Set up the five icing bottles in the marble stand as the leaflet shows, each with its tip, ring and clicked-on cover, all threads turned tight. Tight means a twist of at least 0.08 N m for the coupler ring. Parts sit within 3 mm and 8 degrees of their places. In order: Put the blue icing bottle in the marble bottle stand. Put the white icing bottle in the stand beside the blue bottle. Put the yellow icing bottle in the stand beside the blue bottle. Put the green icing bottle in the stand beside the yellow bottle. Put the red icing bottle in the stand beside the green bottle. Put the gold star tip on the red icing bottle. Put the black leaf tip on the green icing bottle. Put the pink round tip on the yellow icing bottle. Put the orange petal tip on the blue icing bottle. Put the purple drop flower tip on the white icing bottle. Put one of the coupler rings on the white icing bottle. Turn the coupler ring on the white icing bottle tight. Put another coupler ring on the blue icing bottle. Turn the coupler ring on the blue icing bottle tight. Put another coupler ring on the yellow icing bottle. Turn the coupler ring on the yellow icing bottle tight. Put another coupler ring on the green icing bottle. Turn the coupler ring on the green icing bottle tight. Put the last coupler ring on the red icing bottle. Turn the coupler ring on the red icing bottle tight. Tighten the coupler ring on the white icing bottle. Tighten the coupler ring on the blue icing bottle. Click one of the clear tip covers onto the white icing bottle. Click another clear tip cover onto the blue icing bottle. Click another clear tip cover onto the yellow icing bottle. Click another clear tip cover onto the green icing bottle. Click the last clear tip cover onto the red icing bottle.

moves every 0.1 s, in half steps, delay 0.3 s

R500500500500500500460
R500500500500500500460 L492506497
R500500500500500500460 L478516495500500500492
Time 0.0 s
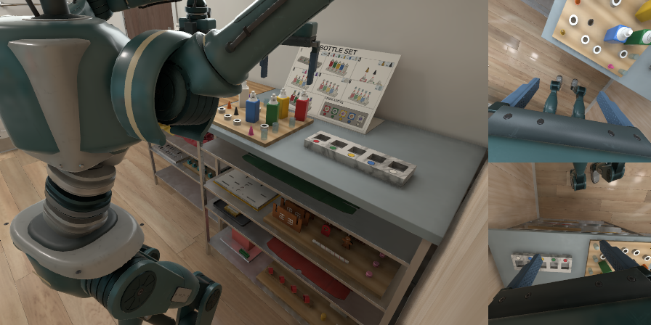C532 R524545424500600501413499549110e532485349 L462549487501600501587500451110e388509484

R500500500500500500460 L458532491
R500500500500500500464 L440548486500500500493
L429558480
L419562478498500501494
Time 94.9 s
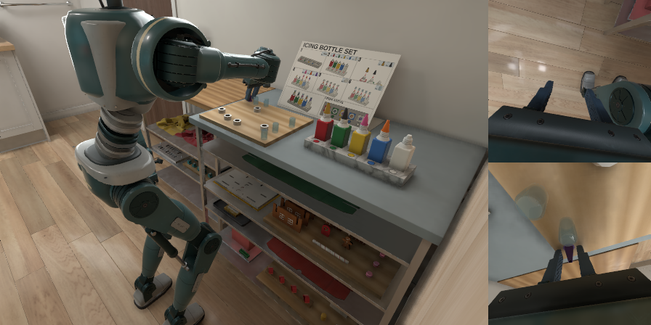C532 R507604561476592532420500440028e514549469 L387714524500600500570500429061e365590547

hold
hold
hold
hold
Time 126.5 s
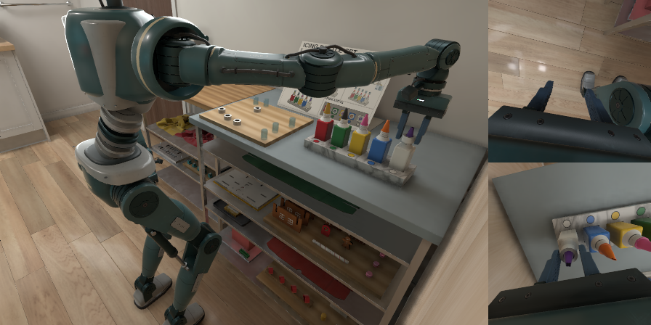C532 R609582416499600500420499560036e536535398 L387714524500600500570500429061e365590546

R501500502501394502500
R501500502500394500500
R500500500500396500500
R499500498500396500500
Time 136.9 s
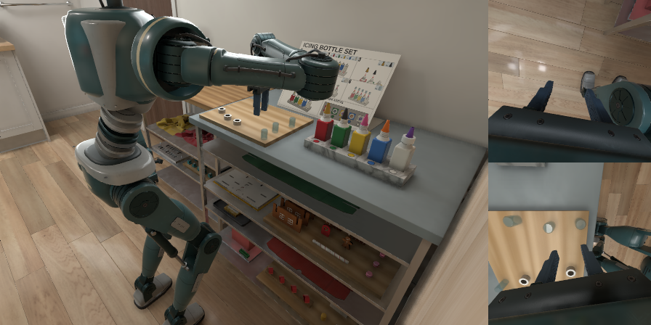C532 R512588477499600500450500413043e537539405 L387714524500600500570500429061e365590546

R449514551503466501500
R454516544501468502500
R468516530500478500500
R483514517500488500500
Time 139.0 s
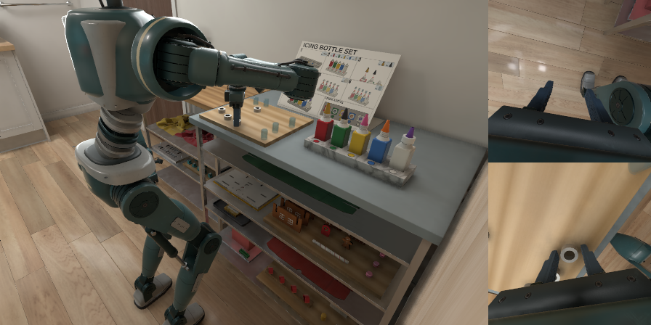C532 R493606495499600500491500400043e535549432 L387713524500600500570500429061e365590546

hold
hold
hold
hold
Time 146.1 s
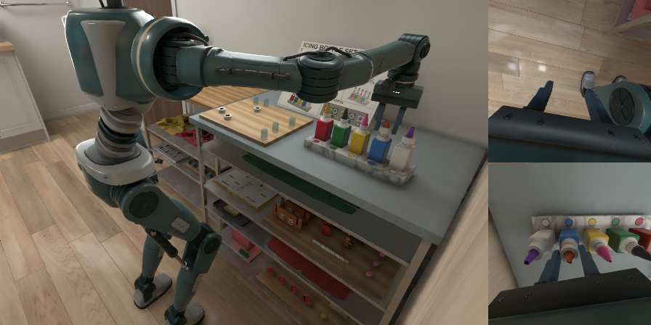C532 R598581427500600500417500556035e534535389 L387714524500600500570500429061e365590546

R500500500500408500500
R500500500501394502500
R500500500501394502500
R500500500500394500500
R500500500502392499500
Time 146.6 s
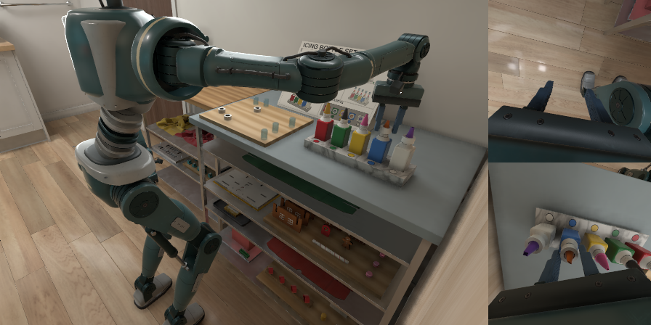C532 R598581427500600500403500525035e534535389 L387713524500600500570500429061e365590546

R500500500501392502500
R500500500501392502500
R501500502500394500500
R500500500502394499500
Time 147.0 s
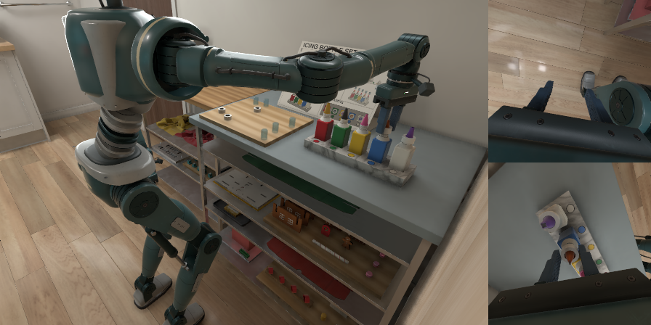C532 R598581427500600500415500447035e534535389 L387713524500600500570500429061e365590546

R500500500501394502500e501492497
R500500500501394502500
R500500500500392500500
R500500500500392500500
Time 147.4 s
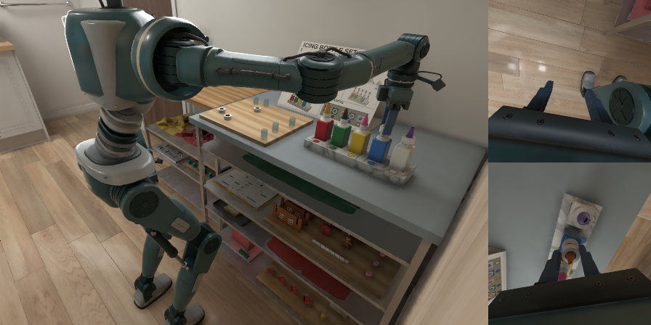C532 R598581427500600500482500402035e534535389 L387714524500600500570500429061e365590546

R500500500501392502500
R500500500501392502500
R500500500503392501500
R500500500503394501500
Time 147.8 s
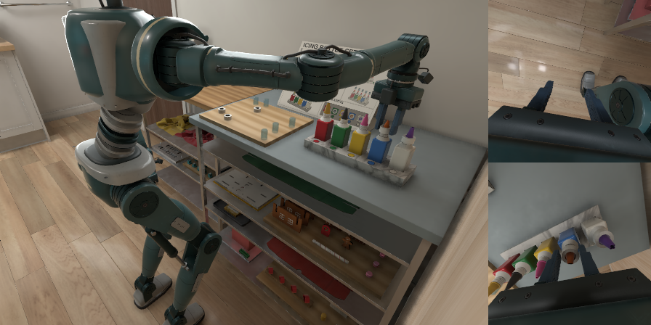C532 R598581427500600500560500420035e534534389 L387713524500600500570500429061e365590546

R500500500500394500500
R500500500500392500500
R500500500501392502500
R500500500501394502500
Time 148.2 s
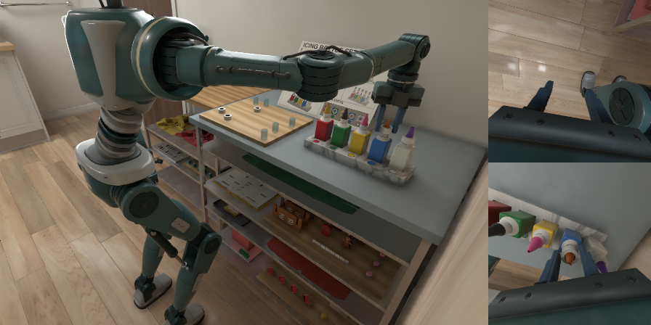C532 R598581427499600501599501489035e534534389 L387713524500600500570500429061e365590546

R500500500500392500500
R500500500500392500500
R500500500501392502500
R500500500501396502500e502494499
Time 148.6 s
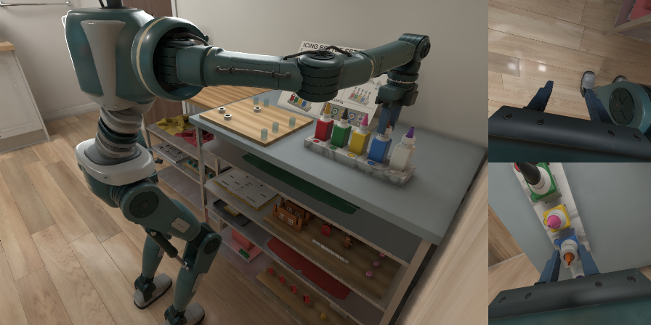C532 R598581427499600500576500565035e534535389 L387713524500600500570500429061e365590546

R500500500500420500500
R500500500500446500500
R500502500500472500500
R500500500500492500500
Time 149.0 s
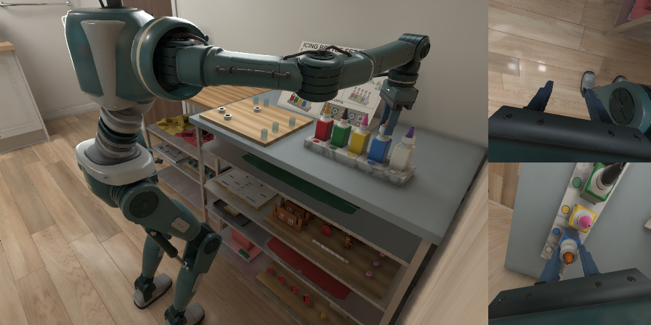C532 R598581427499600500505500600035e534534389 L387713524500600500570500429061e365590546

hold
R500500500500500500488
hold
hold
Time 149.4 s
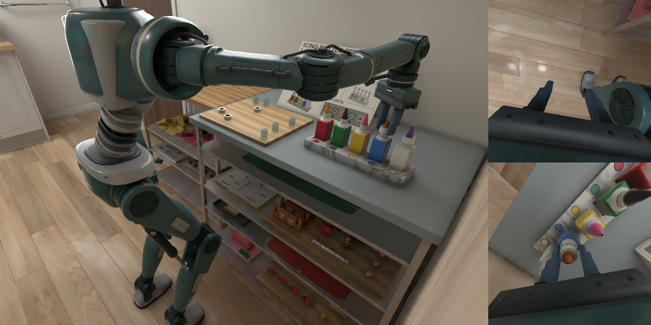C532 R598581427500600500479500598035e534534389 L387714524500600500570500429061e365590546

R500500500
hold
R500500500500500500504
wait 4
R500500500500546500500
R500500500500592500500
R500500500500606500500
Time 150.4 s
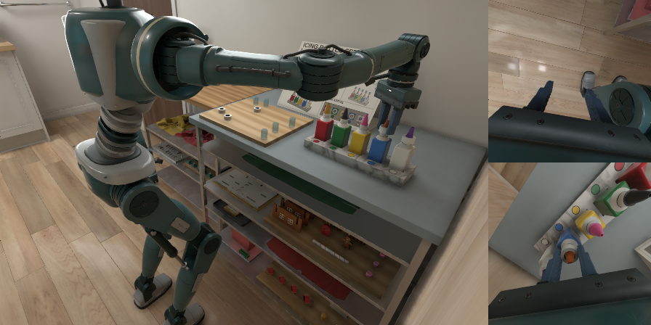C532 R598581427500600500479500598030e534534389 L387713524500600500570500429061e365590546

R500500500500606500500
R498500501500608500500
R498500501498608501500
R500502500498608501500
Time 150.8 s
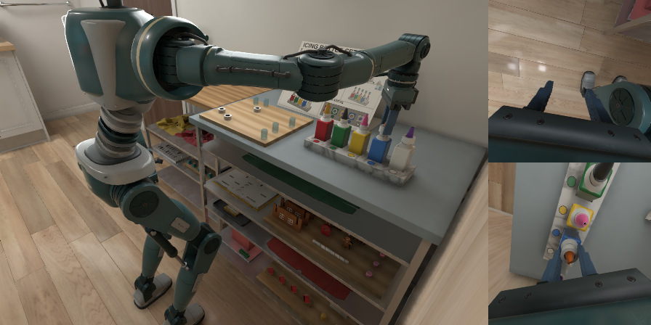C532 R598581427500600501533500594030e534534389 L387713524500600500570500429061e365590546

R500502500499606498500e501496497
R498502501499608498500
R500502500500610500500
R500502500500606500500
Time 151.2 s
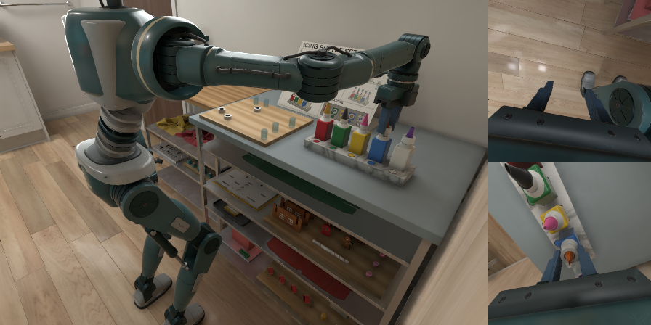C532 R598581427499600500592500540030e534535389 L387713524500600500570500429061e365590546

R498502501498606501500
R498502501500608500500
R498502501500608500500
R500502500501606502500
